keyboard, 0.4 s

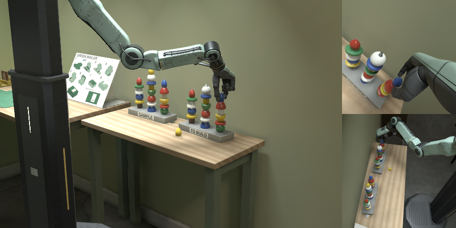R 235 531 2073, 1 100 -1, 60 0 80, 25, tips 19 26 148, 19 86 150, 8 52 90, -13 49 79. Camera 738, 0 28 96, 100 0 0

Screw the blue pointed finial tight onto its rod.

> w1 q25 x1
